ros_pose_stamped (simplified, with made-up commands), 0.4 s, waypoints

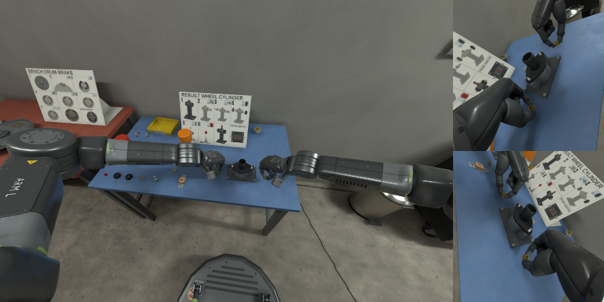R 514 -109 34, 0 0 -100, 73 68 0, 0, tips 15 38 124, 16 60 125, 7 45 62, -10 43 56, -22 42 51. L 516 103 34, 0 0 -100, -76 65 0, 1, tips 15 -35 124, 16 -57 125, 7 -45 62, -10 -43 56, -22 -42 51. Base. Head 7 40. Camera 161 10 612, 63 9 -77, 12 -99 -2
right_pose: {position: {x: 0.5142, y: -0.1087, z: 0.0341}, orientation: {x: -0.399, y: -0.917, z: -0.001, w: 0.001}}
right_gripper: {position: 0.0000}
right_thumb: {thumb_x: 0.0150, thumb_y: 0.0381, thumb_z: 0.1239}
right_index: {index_x: 0.0157, index_y: 0.0596, index_z: 0.1248}
right_middle: {middle_x: 0.0068, middle_y: 0.0450, middle_z: 0.0622}
right_ring: {ring_x: -0.0100, ring_y: 0.0432, ring_z: 0.0558}
right_little: {little_x: -0.0219, little_y: 0.0416, little_z: 0.0506}
left_pose: {position: {x: 0.5162, y: 0.1032, z: 0.0344}, orientation: {x: 0.419, y: -0.908, z: 0.000, w: 0.001}}
left_gripper: {position: 0.0008}
left_thumb: {thumb_x: 0.0154, thumb_y: -0.0352, thumb_z: 0.1237}
left_index: {index_x: 0.0160, index_y: -0.0567, index_z: 0.1248}
left_middle: {middle_x: 0.0067, middle_y: -0.0453, middle_z: 0.0624}
left_ring: {ring_x: -0.0104, ring_y: -0.0433, ring_z: 0.0558}
left_little: {little_x: -0.0219, little_y: -0.0420, little_z: 0.0511}
base: {forward: 0.0000, left: 0.0000, turn_left: 0.000}
head: {pan: 0.119, tilt: 0.706}

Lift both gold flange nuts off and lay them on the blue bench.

right_pose: {position: {x: 0.5135, y: -0.1114, z: 0.0131}, orientation: {x: -0.399, y: -0.917, z: -0.001, w: 0.001}}
right_thumb: {thumb_x: 0.0165, thumb_y: 0.0483, thumb_z: 0.1201}
right_index: {index_x: 0.0166, index_y: 0.0508, index_z: 0.1218}
right_middle: {middle_x: 0.0068, middle_y: 0.0451, middle_z: 0.0622}
right_ring: {ring_x: -0.0103, ring_y: 0.0426, ring_z: 0.0560}
right_little: {little_x: -0.0211, little_y: 0.0406, little_z: 0.0513}
left_pose: {position: {x: 0.5147, y: 0.1054, z: 0.0128}, orientation: {x: 0.422, y: -0.907, z: -0.001, w: 0.001}}
left_gripper: {position: 0.0000}
left_thumb: {thumb_x: 0.0164, thumb_y: -0.0450, thumb_z: 0.1206}
left_index: {index_x: 0.0179, index_y: -0.0474, index_z: 0.1212}
left_middle: {middle_x: 0.0067, middle_y: -0.0453, middle_z: 0.0623}
left_ring: {ring_x: -0.0106, ring_y: -0.0436, ring_z: 0.0555}
left_little: {little_x: -0.0211, little_y: -0.0410, little_z: 0.0513}
base: {forward: -0.0002, left: 0.0000, turn_left: 0.000}
head: {pan: 0.116, tilt: 0.707}
